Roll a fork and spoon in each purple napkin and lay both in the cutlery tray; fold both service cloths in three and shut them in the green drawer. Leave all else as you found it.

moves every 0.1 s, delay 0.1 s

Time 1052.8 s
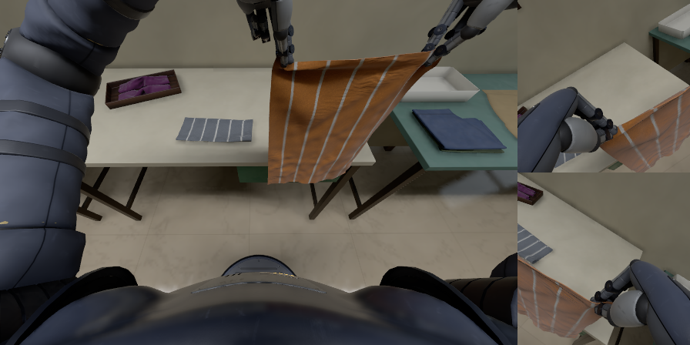C557 R582536342474597496485501599000t514543624i526548625m506551626r490543556l478542551e633544272 L514536341526597497488500401000t516455624i526454624m507450627r490457556l478458551e428530320 E500557

R499500499
hold
hold
hold
hold
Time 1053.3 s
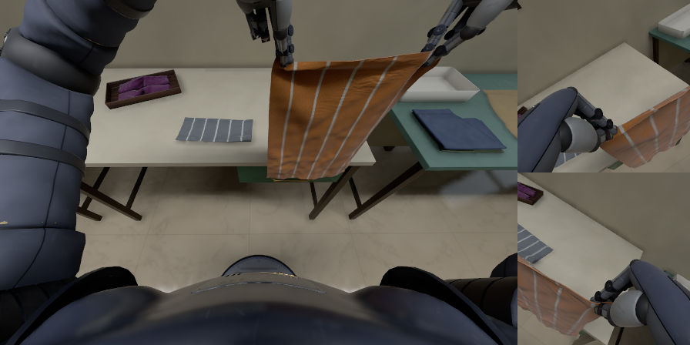C557 R582536341474597496485500599000t514543624i526548625m506551626r490543556l478542551e633544272 L513536341526597496488500401000t516455624i526454624m507450627r490457556l478458551e428530320 E500557

L500500500
R500499500
hold
hold
hold
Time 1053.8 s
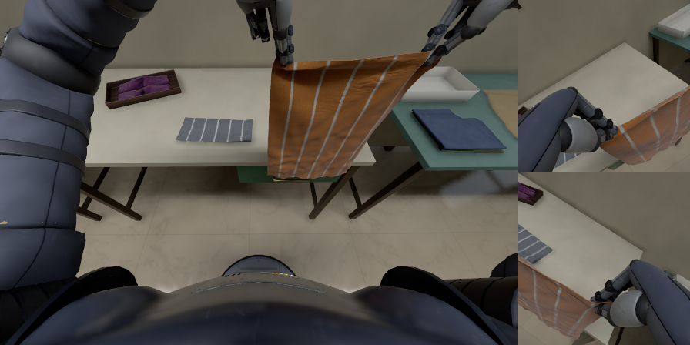C557 R582536341474597496485501599000t514543624i526548625m506551626r490543556l478542551e633544272 L513536341526597497488500401000t516455624i526454624m507450627r490457556l478458551e428530320 E500557

hold
hold
hold
hold
hold
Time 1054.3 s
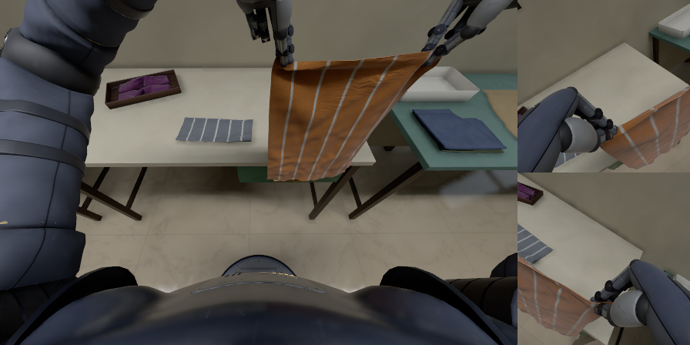C557 R582536341474597496485500599000t514543624i526548625m506551626r490543556l478542551e633544272 L513536341526597496488500401000t516455624i526454624m507450627r490457556l478458551e428530320 E500557

hold
hold
hold
hold
hold
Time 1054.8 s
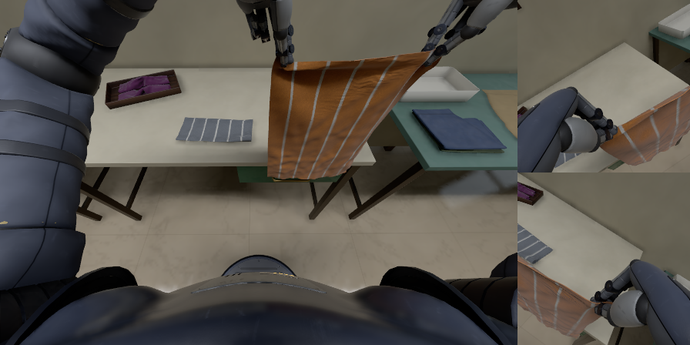C557 R582536341474597496485500599000t514543624i526548625m506551626r490543556l478542551e633544272 L513536341526597496488500401000t516455624i526454624m507450627r490457556l478458551e428530320 E500557

hold
hold
hold
hold
hold
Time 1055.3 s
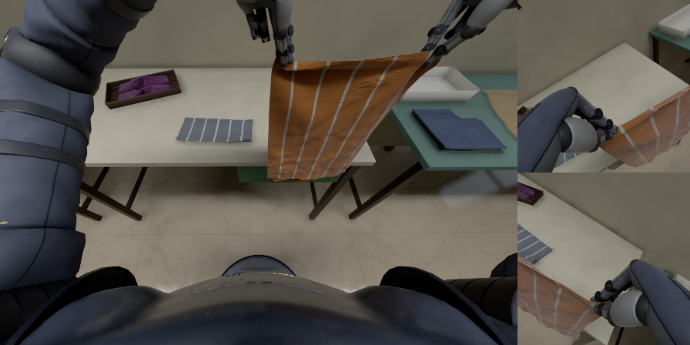C557 R582536341474597496485501599000t514543624i526548625m506551626r490543556l478542551e633544272 L513536341526597496488500401000t516455624i526454624m507450627r490457556l478458551e428530320 E500557

hold
hold
R500512500498499501500 L500510501498501500500
R501523501495498502500 L499520501495501501500
R501528502494498502500 L500524502494501501500
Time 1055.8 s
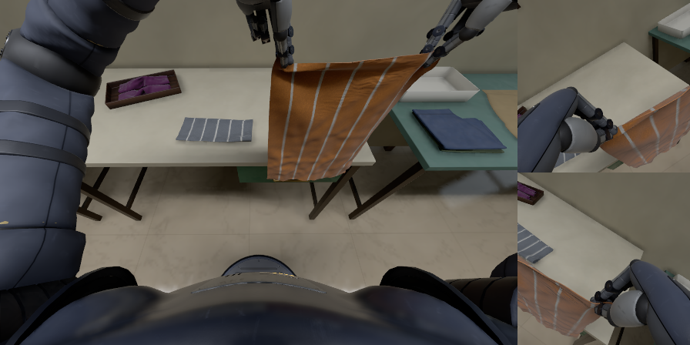C557 R582538341474596494484502599000t514543624i526548625m506551626r490543556l478542551e634544271 L513538341526597495487499401000t516455624i526454624m507450627r490457556l478458551e427531320 E500557

R500528502494499502500 L500523502495501500500
R500527501494499502500 L499523502495502500500
R500527501494498502500 L499523501495502501500
R500527501494498502500 L500523501494501501500
R501525501495498502500 L500521502495501501500
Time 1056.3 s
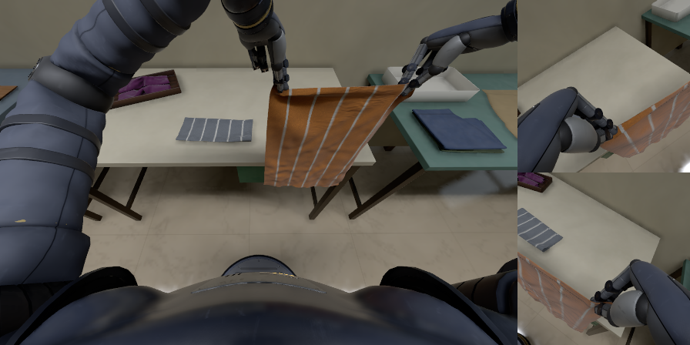C557 R582554342470594482481512597000t514543624i526548625m506551626r490543556l478542551e635549268 L513551342524596485484488402000t516455624i526454624m507450627r490457556l478458551e426540321 E500557

R501515501497499501500 L500513501497501500500
L499504500
hold
R500499499
hold
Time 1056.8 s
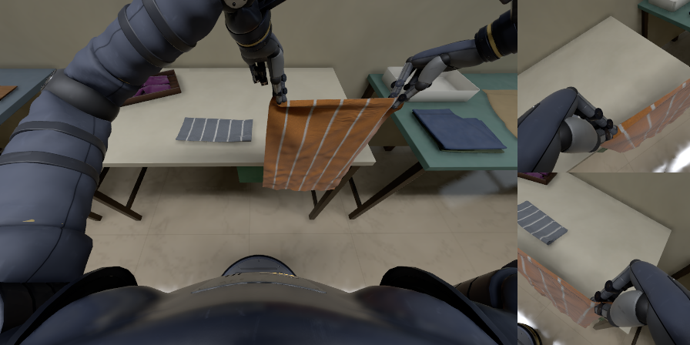C557 R582560342469592477479517596000t514543624i526548625m506551626r490543556l478542551e635550267 L513557342524595479483483403000t516455624i526454624m507450627r490457556l478458551e426544321 E500557

hold
L500500500
hold
hold
hold
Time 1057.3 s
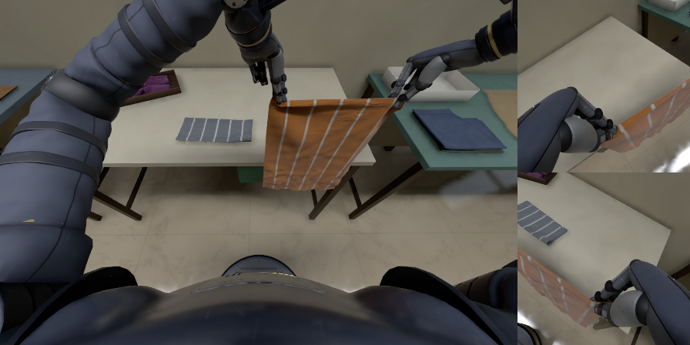C557 R582560342469592477479517596000t514543624i526548625m506551626r490543556l478542551e635550267 L513557342524595479483483403000t516455624i526454624m507450627r490457556l478458551e426544321 E500557

hold
hold
hold
B504500500
B516500500
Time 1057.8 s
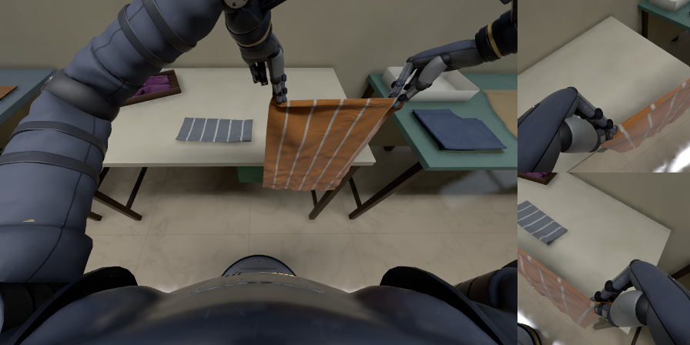C557 R582560342469592477479517596000t514543624i526548625m506551626r490543556l478542551e635550267 L513557342524595479483483403000t516455624i526454624m507450627r490457556l478458551e426544321 E500557

B530500500
B543500501
B552500501
B557500501
B556500501
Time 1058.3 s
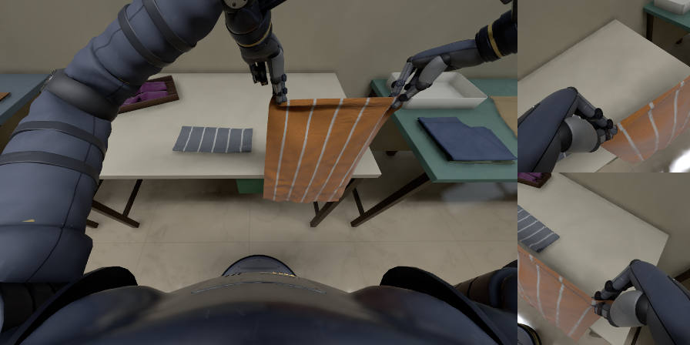C557 R582560342469592477479517596000t514543624i526548625m506551626r490543556l478542551e635550267 L513557342524595480484483403000t516455624i526454624m507450627r490457556l478458551e426544321 E500557

B551500501
B542500501
B530500500
B516500500
hold
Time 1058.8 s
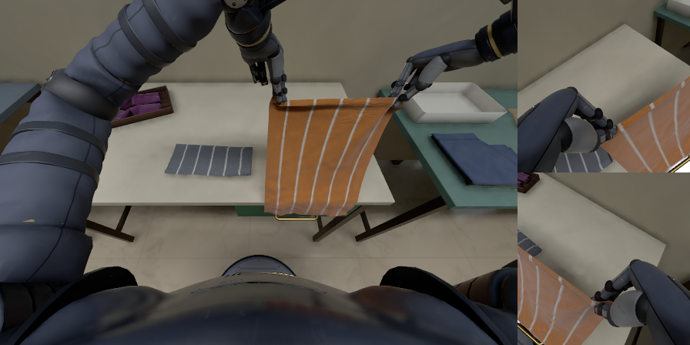C558 R582561342469592477479517596000t514543624i526548625m506551626r490543556l478542551e635550266 L513557342524595479483483403000t516455624i526454624m507450627r490457556l478458551e426544320 E500557

hold
hold
hold
hold
hold
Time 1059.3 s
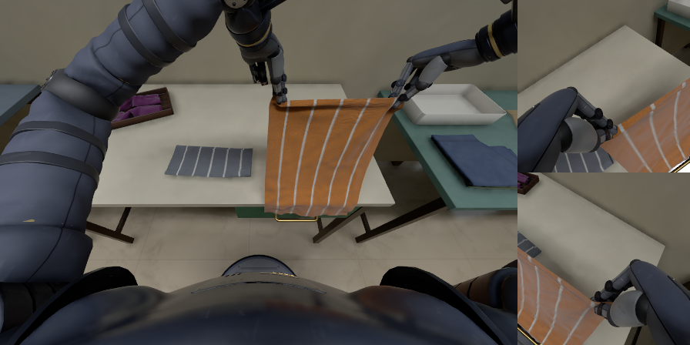C557 R582560342469592477479517596000t514543624i526548625m506551626r490543556l478542551e635550268 L513557342524595480483483403000t516455624i526454624m507450627r490457556l478458551e426544322 E500557

hold
hold
hold
hold
hold
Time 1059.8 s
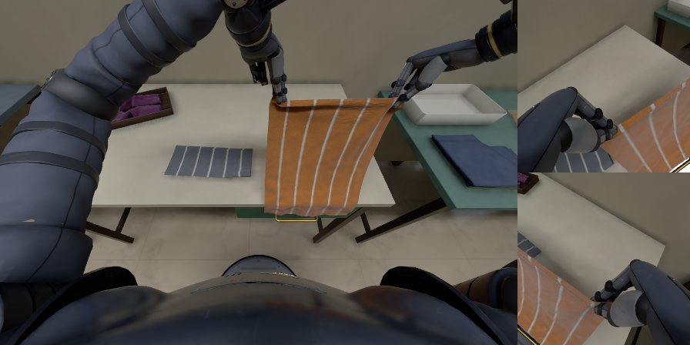C557 R582560342469592477479517596000t514543624i526548625m506551626r490543556l478542551e635550268 L513557342524595480483483403000t516455624i526454624m507450627r490457556l478458551e426544322 E500557

hold
hold
hold
hold
hold
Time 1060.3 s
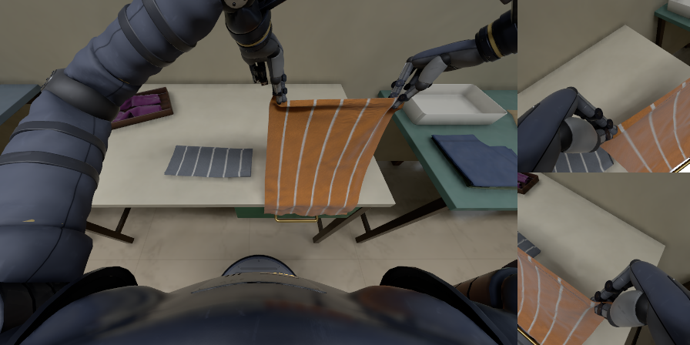C557 R582560342469592477479517596000t514543624i526548625m506551626r490543556l478542551e635550267 L513557342524595479483483403000t516455624i526454624m507450627r490457556l478458551e426544321 E500557

hold
R499509513499500499500 L499510514499500501500
R498518525499500497500 L499519528
R497523531499499496500 L499524534498501501500
R498522530499499497500 L499524534498501501500
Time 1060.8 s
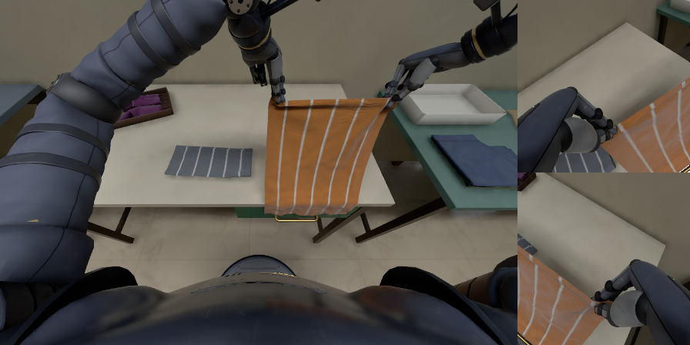C557 R582564348471593476479518596000t514543624i526548625m506551626r490543556l478542551e633552273 L513561348523595479484482403000t516455624i526454624m507450627r490457556l478458551e426546322 E500557

R498521527499500497500 L499522530499501501500
R499520525499500496500 L499521528499501501500
R499520524499499496500 L499521527499500501500
R498520524499499497500 L499522527499500501500
R498521523500500497500 L499522526499501501500
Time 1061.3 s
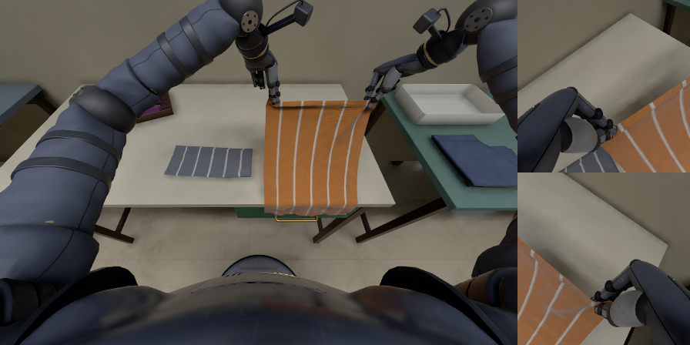C557 R581576363478594473479522595000t514543624i526548625m506551626r490543556l478542551e627556284 L512574365520595475483478404000t516455624i526454624m507450627r490457556l478458551e429552322 E500557

R499520522500500496500 L499521524499500502500
R499520520499500496500 L500521522499500502500
R499519519499500497500 L500521520499501501500
R500520518 L499521519
R500520517 L499521519
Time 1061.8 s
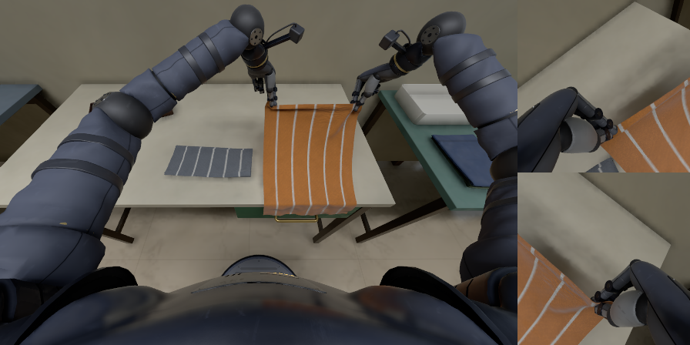C557 R581588375483594471480525595000t514543624i526548625m506551626r490543556l478542551e619559293 L512586378517594472482475405000t516455624i526454624m507450627r490457556l478458551e436555323 E500557

R499520517 L500520518e508503500
R500519516e490503509 L499520516
R500519515 L499520516
R499519514 L500521515
R500520513 L499520514
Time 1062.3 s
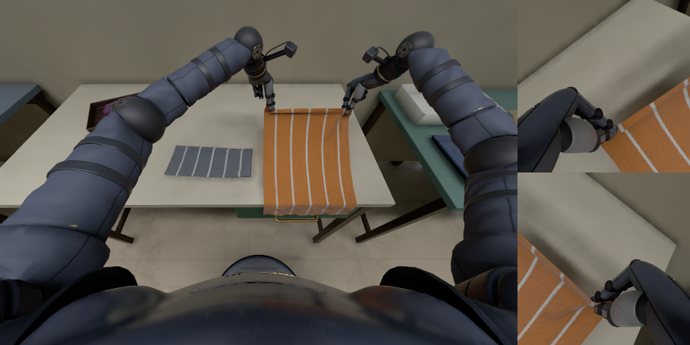C557 R581599384484594471480525595000t514543624i526548625m506551626r490543556l478542551e613562299 L512598387517594472482475405000t516455624i526454624m507450627r490457556l478458551e441558323 E500557

R500519513 L499520513
R500519512 L499520511
R500517510 L500518509
R500510505 L500511506
R500503501
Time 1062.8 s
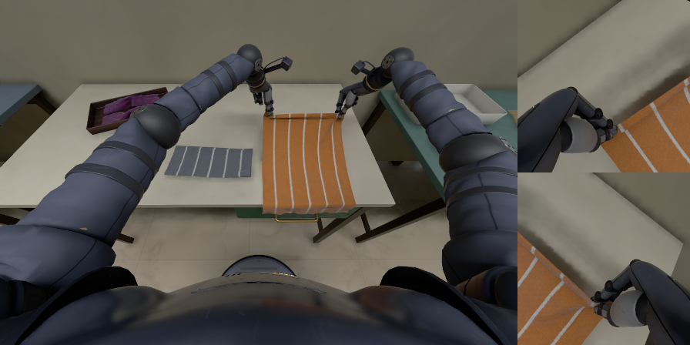C557 R581610391484594471480526595000t514543624i526548625m506551626r490543556l478542551e607565304 L512609394517594471482475405000t516455624i526454624m507450627r490457556l478458551e448562322 E500557

hold
hold
hold
L499500500
hold
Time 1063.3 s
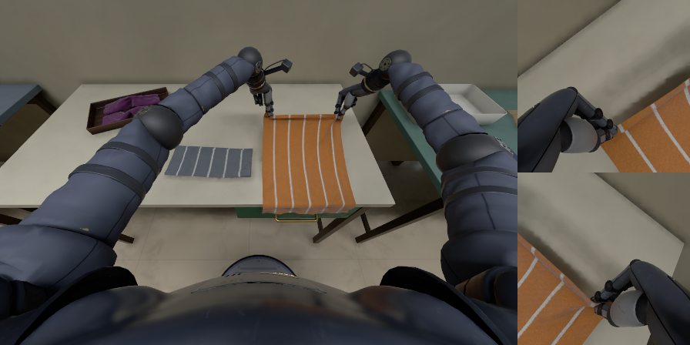C557 R581611391484594471480525595000t514543624i526548625m506551626r490543556l478542551e606565304 L512610395517594472482475405000t516455624i526454624m507450627r490457556l478458551e449562322 E500557

hold
hold
hold
hold
hold
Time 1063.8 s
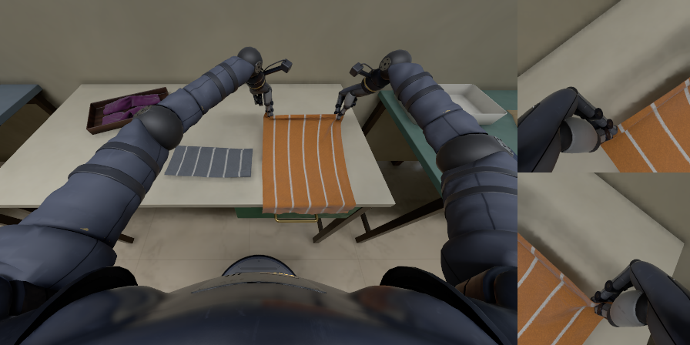C557 R581611391484594471480525595000t514543624i526548625m506551626r490543556l478542551e606565304 L512610395517594472482475405000t516455624i526454624m507450627r490457556l478458551e449562322 E500557

hold
hold
hold
hold
hold
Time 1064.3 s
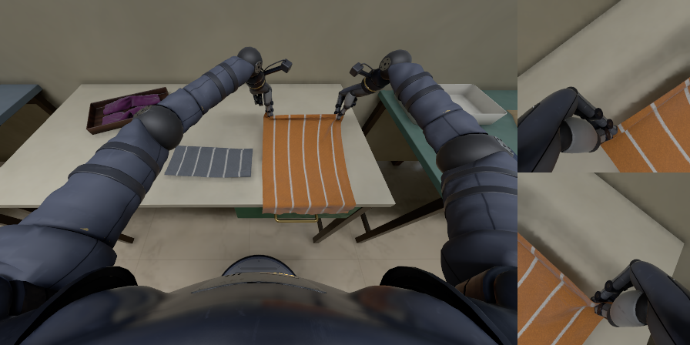C557 R581611391484594471480525595000t514543624i526548625m506551626r490543556l478542551e606565304 L512610395517594472482475405000t516455624i526454624m507450627r490457556l478458551e449562322 E500557

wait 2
R500502504503500500500 L500502504502499500500
R500504508506501500500 L500505508505499500500
R500505510507501500500 L500507509507499500500
R500505510507501500500 L499507509507498500500
R499506509506502500500 L499506509507498500500
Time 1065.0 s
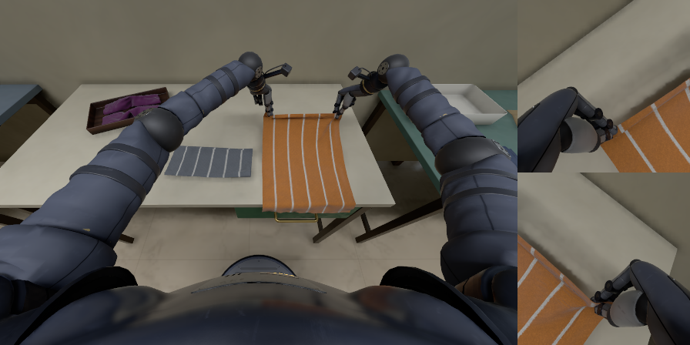C557 R581613395484597480481517597000t514543624i526548625m506551626r490543556l478542551e606567303 L512612398517596480484482403000t516455624i526454624m507450627r490457556l478458551e449563322 E500557

R500506509506502500500 L499506510507499500500
R500505509507501500500 L499506509507499500500
R500505509507501500500 L500507509507499500500
R500506509507501500500 L500507509507499501500
R500505509506501500500 L500506508506499500500
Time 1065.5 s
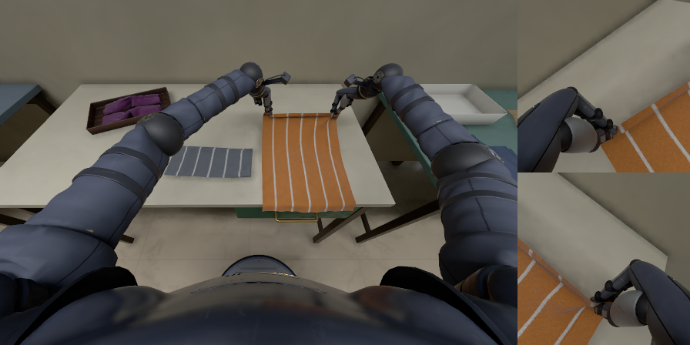C557 R581616401483598492484505599000t514543624i526548625m506551626r490543556l478542551e606570302 L512616404517598493486495401000t516455624i526454624m507450627r490457556l478458551e448566321 E500557

R500503505504501500500 L499503505504499500500
hold
hold
hold
L500500500
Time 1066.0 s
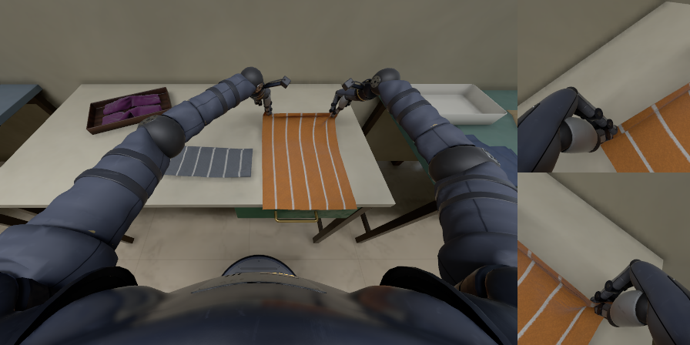C557 R581617403483599497485500599000t514543624i526548625m506551626r490543556l478542551e606572302 L512617406517598498487500401000t516455624i526454624m507450627r490457556l478458551e448567321 E500557

hold
R500500500
R500499499 L500499499
R500497496 L500497495
R501495492 L500494490
R500493488 L500493486
R500493487e514495490 L499493485
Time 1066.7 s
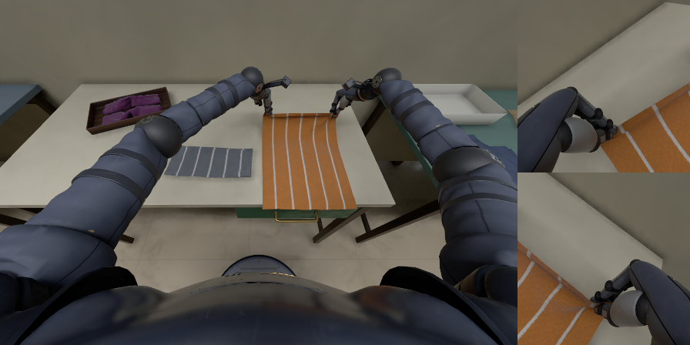C557 R581616401483599497485500599000t514543624i526548625m506551626r490543556l478542551e608572300 L512616404517598498487500401000t516455624i526454624m507450627r490457556l478458551e446568321 E500557

R500493486e514496490 L500493485e485497500
R501492486 L500493485
R501492484501500501500 L500492483501500500500
R500492482 L500491481502500500500
R500491481502500500500 L500490479502500500500
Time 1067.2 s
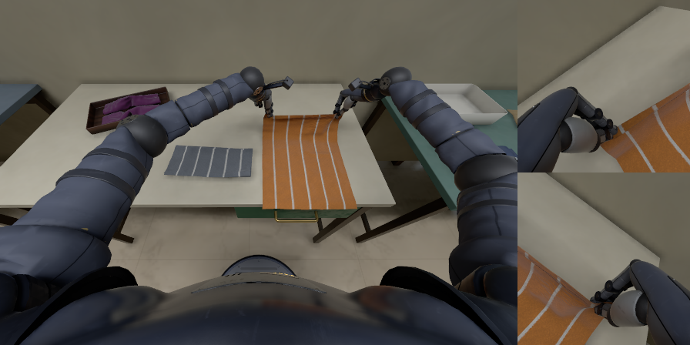C557 R581612393483599498485499599000t514543624i526548625m506551626r490543556l478542551e616570294 L512612395517598499488501401000t516455624i526454624m507450627r490457556l478458551e437567321 E500557

R501490480502500500500 L500491478502500500500
R501493479502500501500 L500493478
R500495479502501501500 L500496478502499499500
R501498479504501502500 L500499477505499499500
R501501478507501502500 L500501476506499498500e486506495
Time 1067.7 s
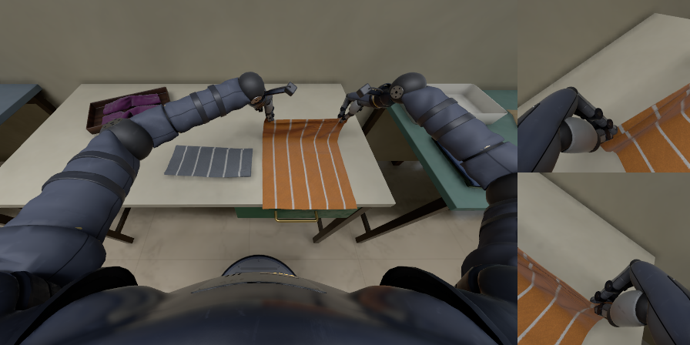C557 R581608382482598502486495599000t514543624i526548625m506551626r490543556l478542551e624569283 L512608384518598503489505401000t516455624i526454624m507450627r490457556l478458551e429568319 E500557

R501503477508502503500 L500502476507499498500e486507494
R501504477508502503500 L500504475508499498500e487510493
R501505478507501503500 L500505476508498498500
R501506479507501503500 L500506478507498498500
R501508480508502502500 L500508479507499498500
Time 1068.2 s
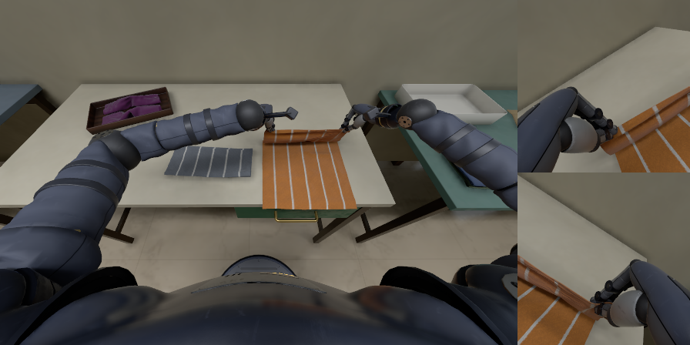C557 R581609371478596517489480597000t514543624i526547625m506551626r490543556l478542551e633567268 L512609371522596518492520402000t516455624i526454624m507450627r490457556l478458551e421574316 E500557

R501510480508502502500 L500511479508499499500
R500513481508501502500 L500513480508498499500
R501515482508501501500 L500515482508498499500
R501517484508502501500 L500517483508498499500e499515492
R500517486507502502500 L500517485508498499500
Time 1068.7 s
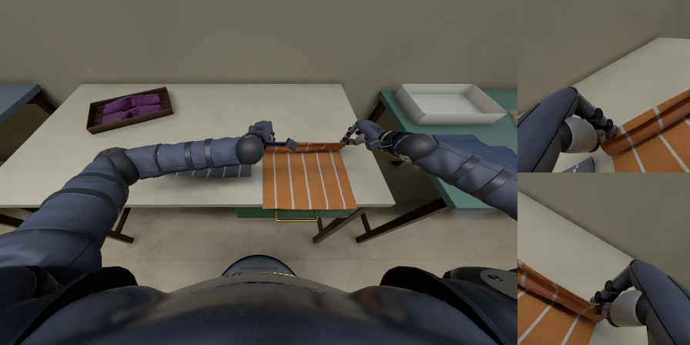C557 R582615360476591533493465593000t514543624i526547625m506551626r490543556l478542551e637564255 L512615360524591533496535406000t516455624i526454624m507450627r490457556l478458551e419583311 E500557

R500516487506501501500 L501517487507499499500
R500516489506501501500 L501516488505499500500
R500517490506501501500 L500516489505499500500
R501518491505501501500e496517487 L500517490505499500500
R500518492505501501500 L500518491505499499500
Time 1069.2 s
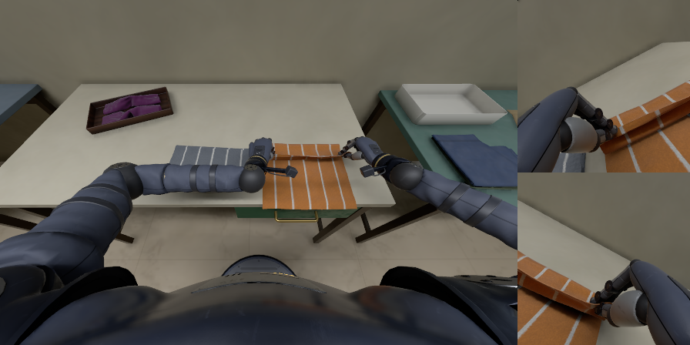C557 R582624354475586544496454589000t514543625i526547625m506551626r490543556l478542551e636571246 L512624353524586545499546411000t516455624i526454624m507450627r490457556l478458551e419591306 E500557

R500516494505501500500 L500517493505499499500
R501510496503501500500 L500511497e502504497
R500503499
hold
hold
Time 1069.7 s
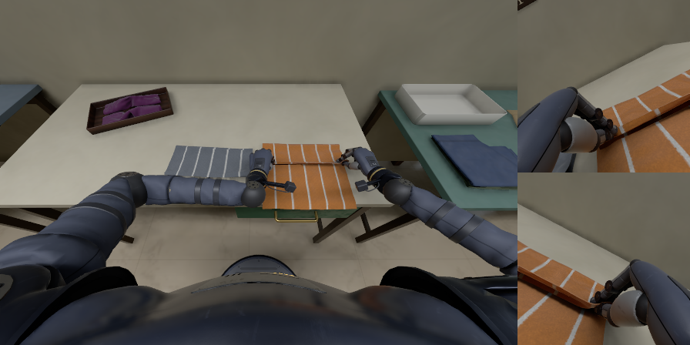C557 R582631351474583550498448585000t514543625i526547625m506551626r490543556l478542551e633579241 L513631351524583550500552414000t516455624i526454624m507450627r490457556l478458551e420596303 E500557

R500500500
hold
hold
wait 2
R499502499502500498500 L500502499502500502500
R499503499504501497500t504529486m499486492 L500503497504499503500t503473487i494510495
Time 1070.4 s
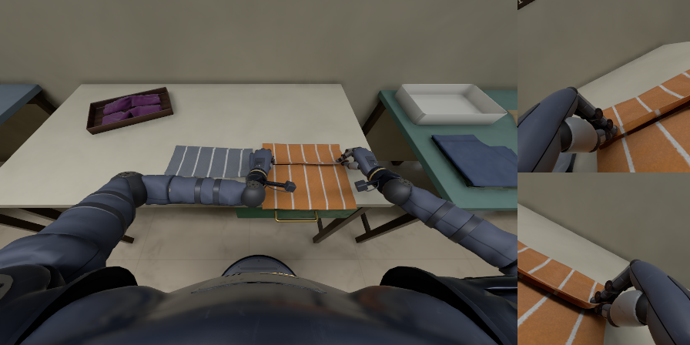C557 R582631351475583550498448585000t514543625i526547625m506551626r490543556l478542551e633580241 L513631351524583550500552415000t516455624i526454624m507450627r490457556l478458551e420595303 E500557

R500502499503501498500t503519491i496495497m499492495r500499502l500499501 L500502497503499502500t502482492i496504498m498509494r500501502l500501501
R500500499t502501497i498506500m500504498r500497506l501499502 Lt500501498i498493501m500493500r500502506l501501503
R500499499t501488500i499515501m501512500r500498508l501498507 Lt499514500i499485501m500487498l501502507
R500499499t501485501i500513500m501513501r500499507 L500499499t499518501i500487501m501485499
R500499499t501486501i499512500m501510501 Lt499517501i499490500m500489499r500500502
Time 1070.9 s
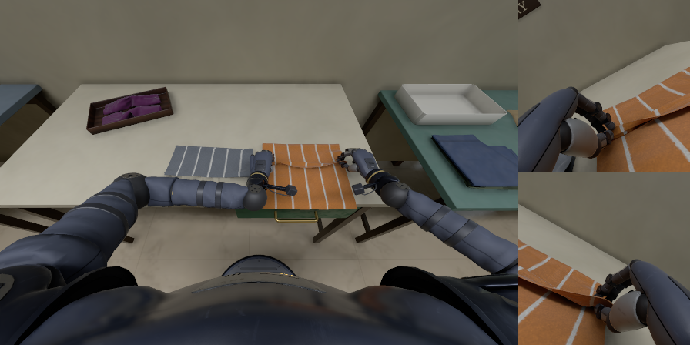C557 R582632351477582553497445583005t515537623i524557625m506559625r490541563l479540556e632583239 L512632350521582553500555416004t515462624i524443626m506441625r490459561l479461556e421597303 E500557

R500499499t500494500i500505500m500503500r500500502l500499502 L500498499t500506500m500496500r500500502l500500502
Rt500499500l500500501 Lr500500502l500500502
R500499500t500499500i500502500m500501500l500500501 Lt500501500i500497500m500499500r500500502
R500499498501500500500 L499500499501500500500t500501500m500499500r500500502
R501499496i500501500 L499499496
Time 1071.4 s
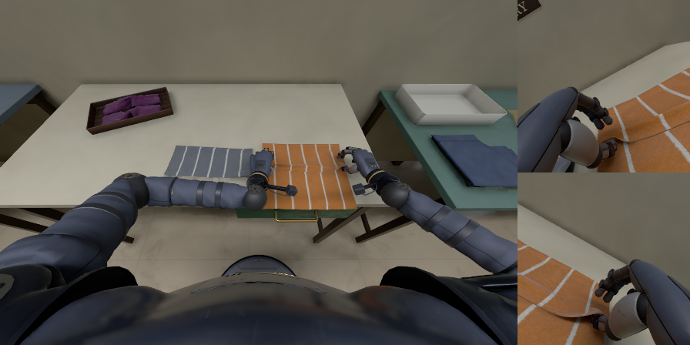C557 R582631351477582553497445583022t515528624i524566625m506565625r490541566l478539559e632582238 L512631350522582554499555416023t515472624i524435626m506434625r490459565l479461560e421596303 E500557

R503498493501500500500 L498498493501500500500
R504497491501500500500 L496498491
R505498490501500500500 L495498489501500500500
R505497490 L495497489
R504496490501500500500 L496496489501500500500
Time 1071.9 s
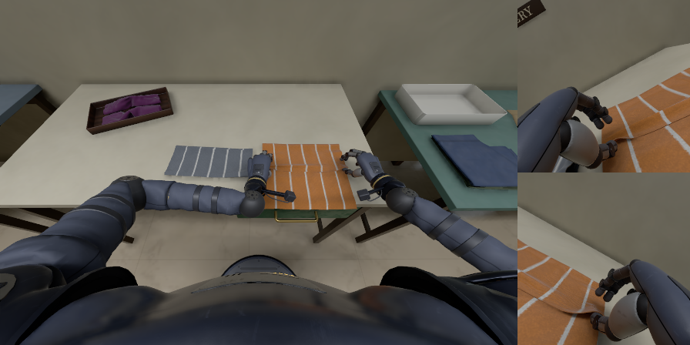C557 R584630346477581555497443582023t515528624i524566625m506566625r490541566l478539559e632582233 L511630345522581555499557418024t515473624i524434626m506434625r490459566l479461560e420597301 E500557

R503495490t500495500i500504500m500505500 L497495491t500504500i500496500m500496500e499500500
R502494492501501499500t500489500i500511500m500511500 L498494492501499501500t500511500i500490500m500490500e501498502
R501491494501501498500 L499491493501499502500
R501488494501500497500i500506500 L500488494501500503500t500506500m500494500
R501486494501500497500e508481500 L499485495500500503500
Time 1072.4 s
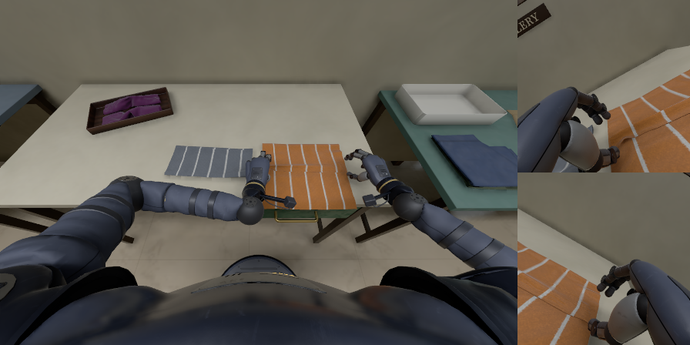C557 R585626342479580556496442581043t515518624i524576625m506576625r490541566l478539559e632580228 L509626340520580557499558419043t515482624i524424626m506424625r490459566l479461560e419597301 E500557

R501483495500500497500e509477502 L499483495500500503500
R500483496500500497500e507480502 L500483495500500503500
R499489497e504488501 L500489497
Re501496500
hold
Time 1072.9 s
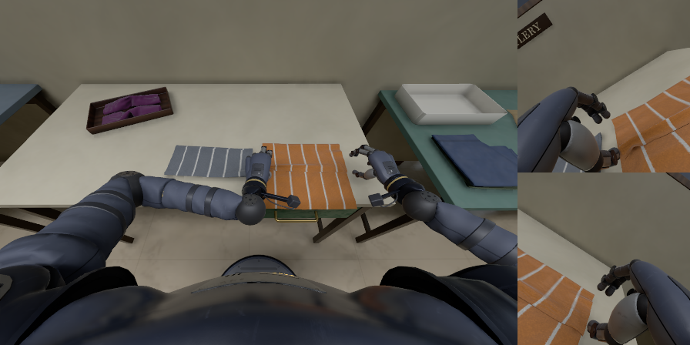C557 R585619339483581557494442581045t515517624i524577625m506577625r490541566l478539559e636570228 L509619338516581557496558419045t515483624i524424626m506423625r490459566l479461560e420595303 E500557

hold
hold
L500500500
B496500500
B486500500
B472500500
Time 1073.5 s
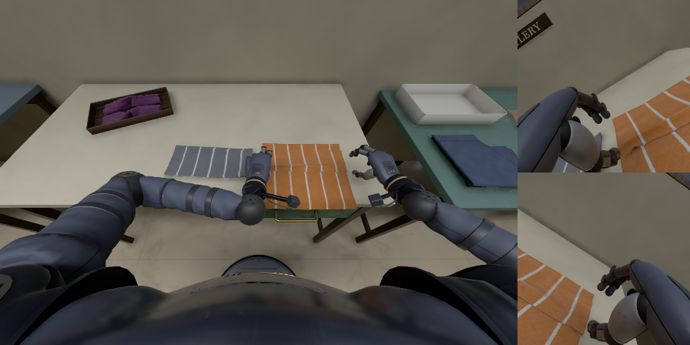C557 R585619339483581557494442581045t515517624i524577625m506577625r490541566l478539559e636570227 L509619338516581557496558419045t515483624i524424626m506423625r490459566l479461560e420595303 E500557

R500498496 B459500500
B449500499
B444500499
B443500499
B446500500
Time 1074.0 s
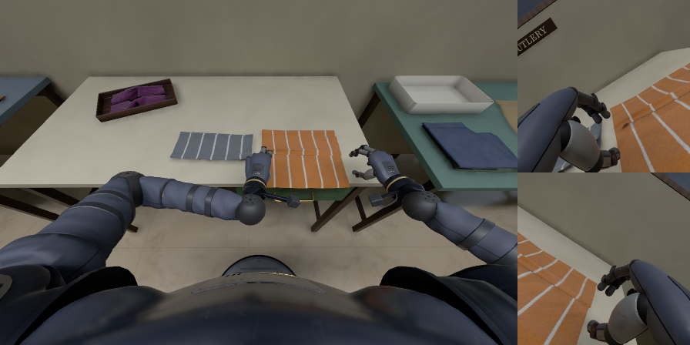C557 R586619340483580557494442581045t515517624i524577625m506577625r490541566l478539559e636570228 L509619338516581557496558419045t515483624i524424626m506423625r490459566l479461560e420595304 E500557

B453500500
B464500500
B478500499
B492500500
hold
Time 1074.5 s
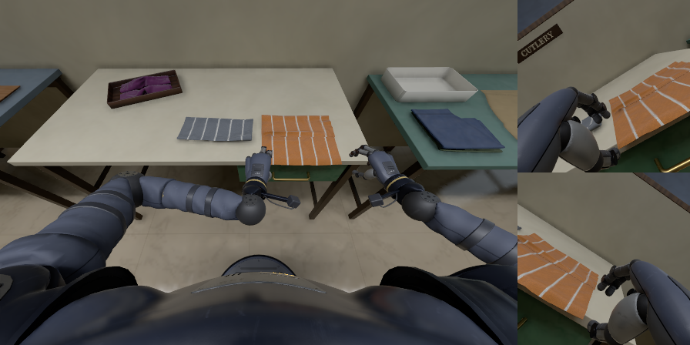C557 R586619340483580557494441581045t515517624i524577625m506577625r490541566l478539559e636570229 L509619339516580557496559419045t515483624i524424626m506423625r490459566l479461560e420595305 E500557

hold
hold
hold
hold
hold
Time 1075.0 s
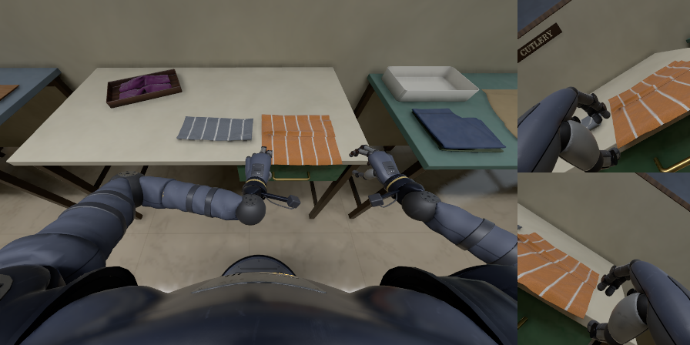C557 R586619340483580557494442581045t515517624i524577625m506577625r490541566l478539559e636570228 L509619338516581557496558419045t515483624i524424626m506423625r490459566l479461560e420595303 E500557

R500502502501500500500t500499500i500501500m500501500 L500502502501500500500i500499500
R498509506505500499500t500495500i500505500m500505500 L501509507505500501500t500506500i500494500m500494500
R495517510509501499500i500505500m500505500 L503518512509499502500
R493521514512500499500 L504522515511499502500m500496500
R492522515512500499500 L504522516512500502500e508506498
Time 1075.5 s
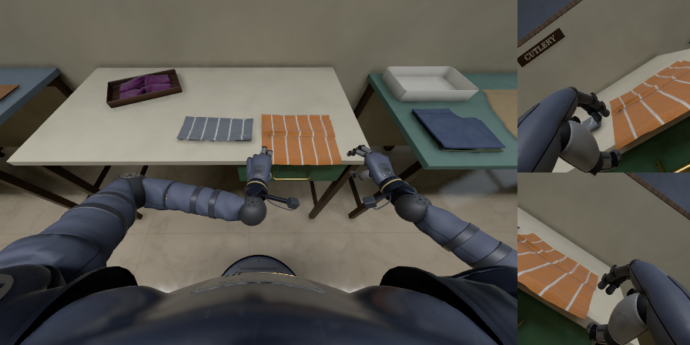C557 R585623342484576563494436576052t515513624i524581625m506581625r490541566l478539559e631582225 L510623342514577563496564423053t515487624i524419626m506419625r490459566l479461560e421597303 E500557

R492521514511500499500 L503521515511500502500e509505499
R493520513511501498500 L502520515511500502500e511506498
R494521512511501498500 L503520515511500502500e513507498
R493522512511500499500 L503521515511499501500e515508498
R493516508507500500500 L502514510507500501500e511506498
